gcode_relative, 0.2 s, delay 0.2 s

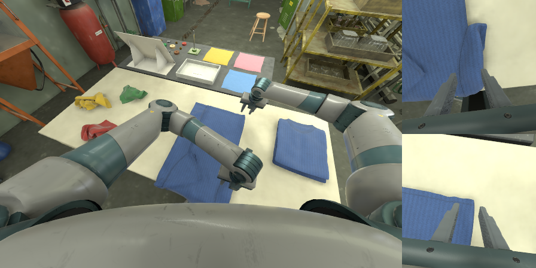R 706 -294 903, 31 -6 -95, -34 -94 -5, 41. L 252 -127 920, 1 3 -100, -34 -94 -3, 50. Base. Head 0 58. Camera 126 -2 1559, 53 0 -85, 0 -100 0

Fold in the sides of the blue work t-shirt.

T1 G91 G1 X-0.7 Y-5.5 Z-10.1 A0.0 B0.0 C0.0 S44.1
T2 G91 G1 X-20.3 Y-7.2 Z-10.5 A2.4 B-0.6 C-0.4 S47.2
